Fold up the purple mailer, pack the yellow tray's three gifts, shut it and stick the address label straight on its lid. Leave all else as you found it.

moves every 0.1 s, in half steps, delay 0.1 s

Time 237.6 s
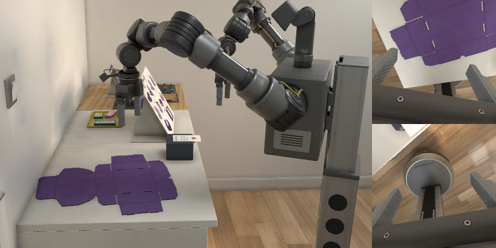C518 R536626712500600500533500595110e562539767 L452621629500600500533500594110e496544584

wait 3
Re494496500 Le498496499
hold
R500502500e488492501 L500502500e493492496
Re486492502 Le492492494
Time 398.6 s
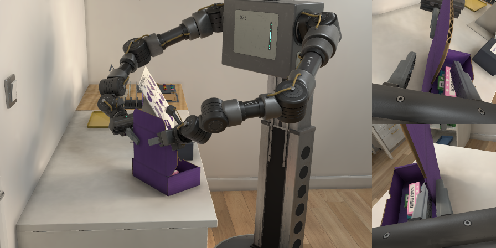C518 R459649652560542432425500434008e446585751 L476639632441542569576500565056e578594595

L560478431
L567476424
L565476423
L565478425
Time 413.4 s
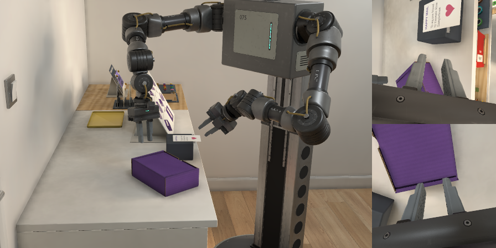C518 R462653665506599487422497438028e447557727 L517650692436564543564575482026e596619608

L533506582475520516500e506554566
L523504556484514510500e506538548
L509500522493506503500e505516519
Le504502503
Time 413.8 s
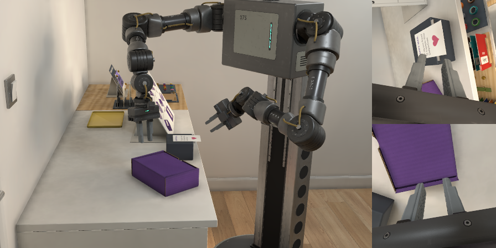C518 R462653665506599487422497438028e447557728 L523651706436565542554576465026e597626618

hold
L500500498
hold
hold
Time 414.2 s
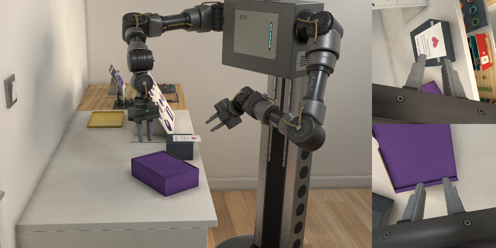C518 R462653665506599487422497438028e447557727 L522651705436565542554576465026e597626618

R500502502
hold
hold
hold
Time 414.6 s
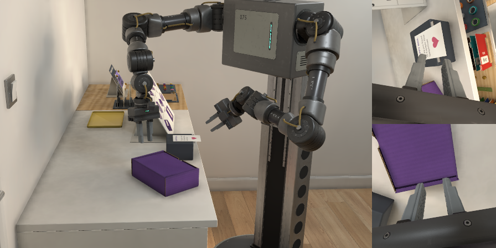C518 R462653665506599487422497438028e447557728 L522651705436565542554576465026e597626618

L496514510510500512500
L494530513518500525500
L496538510519500533500
L495534507519498535500
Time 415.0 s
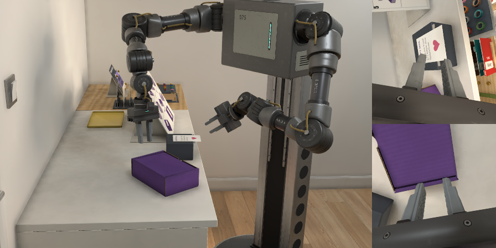C518 R462653665506599487422497438028e447557728 L521655707429551548543586472026e614633624

L492534509521498534500
L490538509521498534500
L490536511521500534500
L492534513521500532500
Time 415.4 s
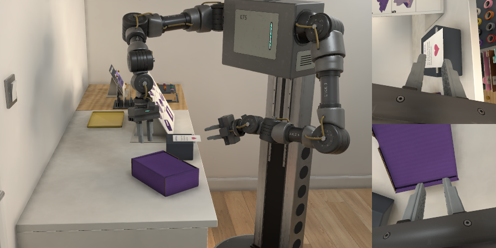C518 R462653665506599487422497438028e447557728 L519663709419525553521597486026e623636631

L483526517518500527500
L470518523513500520500
L461510528510500516500
L461506526508500511500
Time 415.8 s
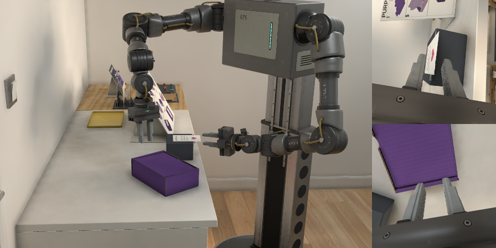C518 R462653665506599487422497438028e447557728 L514667714417507555505600496026e619639639

L475502516
L491500505
hold
hold
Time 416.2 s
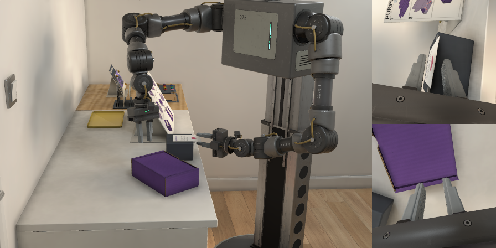C518 R462653665506599487422497438028e447557728 L511667716417503555503600498026e616640642

L500500500500500500474
hold
hold
hold
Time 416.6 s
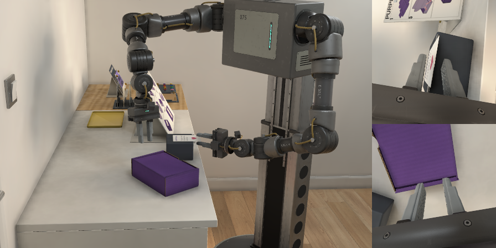C518 R462653665506599487422497438028e447557728 L511667716417503555503600498012e616640642

hold
hold
hold
hold
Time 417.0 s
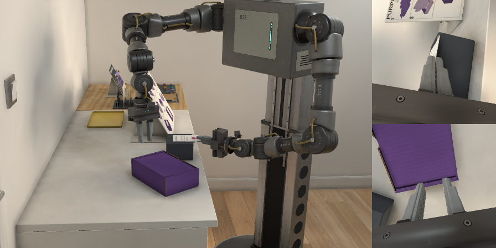C518 R462653665506599487422497438028e447557728 L511667716416502555502600499000e616640642

hold
L500500500
L498496500
L500490500
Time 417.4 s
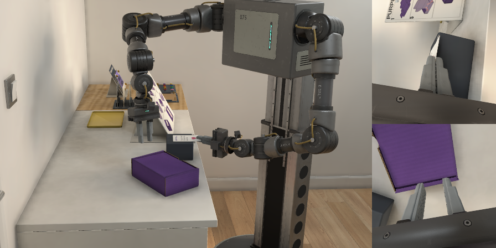C518 R462653665506599487422497438028e447557728 L511667716416503555503600499000e616640642

L502484500
L510478500
L518466501
L524448502
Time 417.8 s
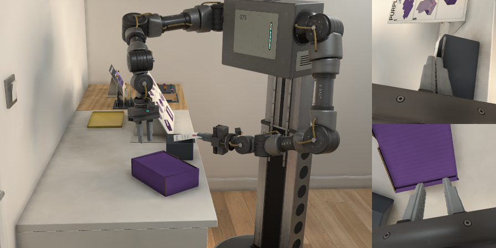C518 R462653665506599487422497438028e447557728 L513661716417503555503600498000e618640640

L523436496500498500500e522494475
L505452458500486498500e524492476
L483478418503476496500
L473494394503470496500
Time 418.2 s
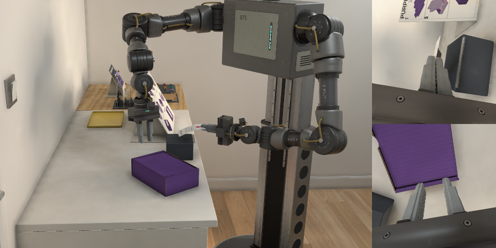C518 R462653665506599487422497438028e447557728 L514653708412505547505600499000e623638636

L469496392503470496500
L469496392503468496500
L466498395501468496500
L462500397501468494500
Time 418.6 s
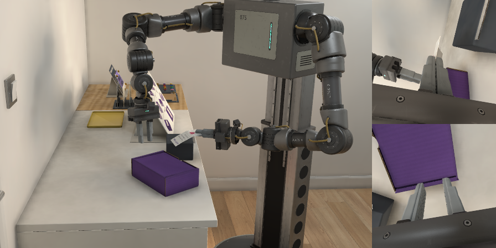C518 R462653665506599487422497438028e447557728 L507652685404507527507600502000e627637634

L454500399503468494500
L442502409503470496500
L430506422501472496500
L415508436501474496500e430510521
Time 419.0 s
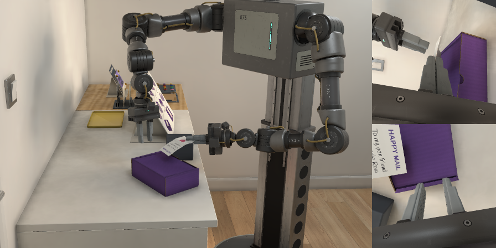C518 R462653665506599487422497438028e447557728 L493653665401510504510599505000e621638635

L413510451501478496500
L443506475501486496500
L479502493
hold
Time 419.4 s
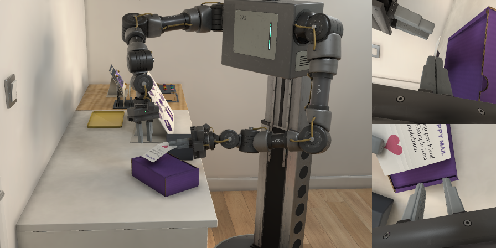C518 R462653665506599487422497438028e447557728 L483654660401512496512599506000e610639639

hold
hold
hold
L498502500
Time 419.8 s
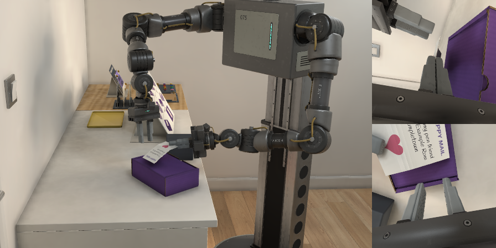C518 R462653665506599487422497438028e447557728 L484654660401512496512599506000e611639639

hold
hold
hold
R502498502 L502516502500498500500
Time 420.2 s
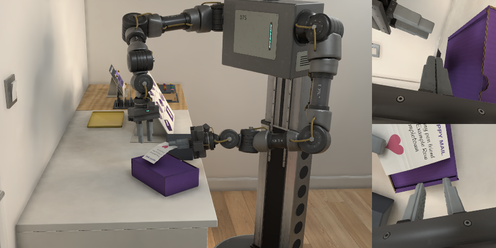C518 R462653665506599487422497438028e447557728 L484654660401512496512599506000e610639639

R502500500500498500500 L501532504
R512504490 L503538505
R525512472 L503532505
R541522450e532514442 L505530505
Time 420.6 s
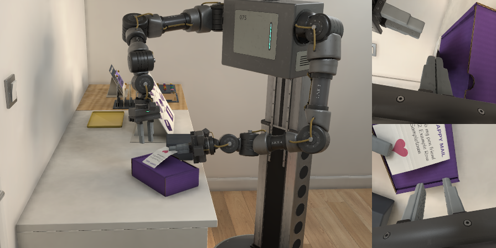C518 R464654663506599487423497437028e448558725 L484661661401512495512599506000e610640642

R549530435 L508526503
R547536437 L508522503
R536540451 L506518503
R519540471 L501510504
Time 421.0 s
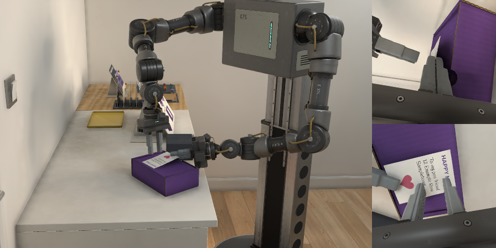C518 R474663649506599487423497437028e457564712 L485666661401512495511599507000e611640644

R504538488
R496534499 L500502502
R498530502
R500518500
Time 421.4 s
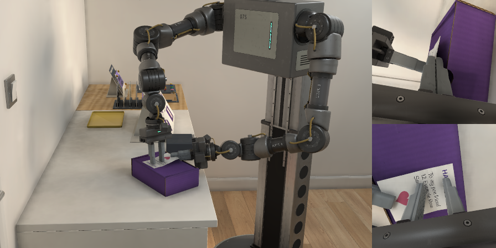C518 R474668649507599487423497437029e460568710 L485666661401512495512599507000e611640644

hold
hold
L500500500500500502510
L500500500500500502508
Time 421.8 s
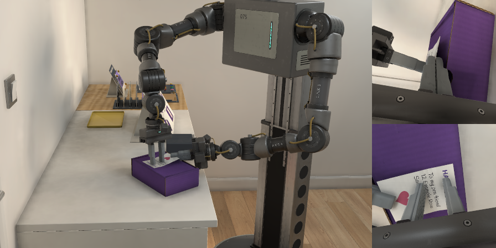C518 R474668649507599488423497437029e460568710 L485665661401512495512599507007e610640644

hold
hold
R498512500 L504506503
R498514500 L510504502
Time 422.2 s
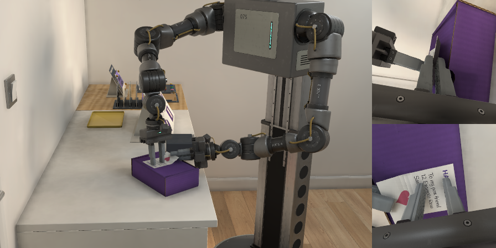C518 R474668649507599487423497437029e460569710 L485665661401512495512599507006e610640644

L528502503
L554500505
R498506502 L584496506
R507490509 L603494503
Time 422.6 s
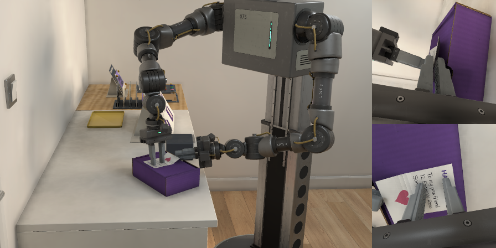C518 R474668649506599487423497437028e460569710 L495665662401512495512599507006e619640642

R521480522 L581488503
R539480535e481482517 L542492503
R542496539e488496512
R530510527 L500498502
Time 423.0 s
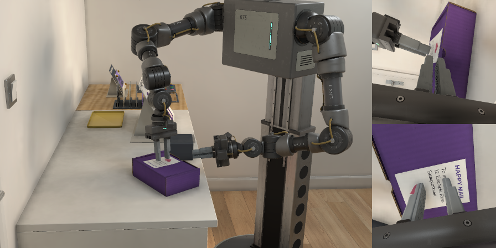C518 R481666655506599487423496437028e457567713 L505664663401512495512599507006e629639641

R516520513
R506526503 L500502498
R502522500
hold
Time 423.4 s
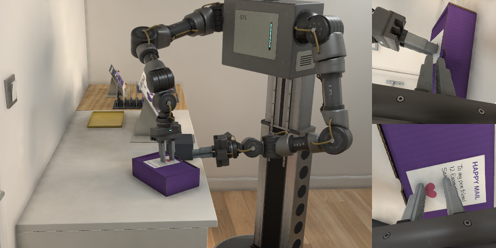C518 R483669656506599487422496437029e457569714 L506663663401512495512599507006e629639641

hold
hold
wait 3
L498500498
hold
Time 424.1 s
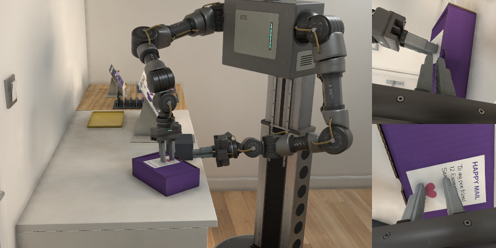C518 R483669656506599487422496437029e457569714 L505663663401512495512599507006e629639641

hold
R500480502500500500521 L516482499500500500540
R494446509 L535460500500500500540
R478426523 L540446501500500500540
R465434541 L530444503500500502530
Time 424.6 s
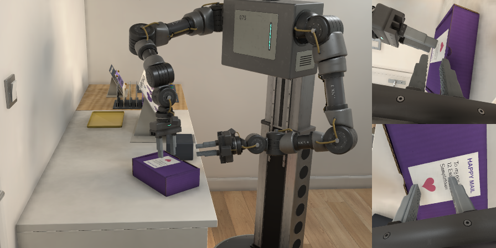C518 R480658660506599487422496437050e454564717 L512655662401512495512599507042e635638639

R455440551 L516462503
R453444555e464450559 Le501498492
R451446553
R456450548
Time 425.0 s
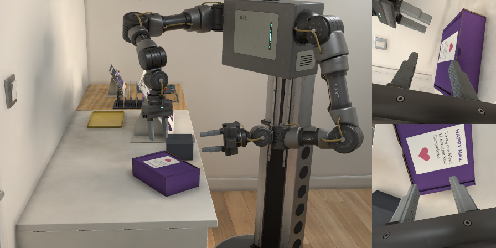C518 R471648669506599487422496437050e446554729 L513652663401512495511599506050e637637637

R475468530 L502500500
R492488513
R500500502
hold
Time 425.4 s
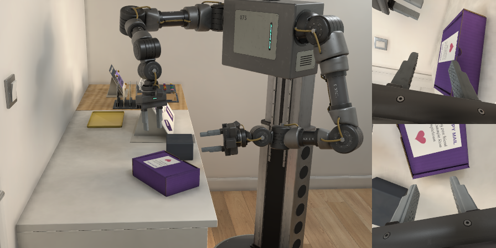C518 R468644673506599487423496437050e444551735 L513652663401511495511599507050e637637637

hold
hold
hold
L501500504
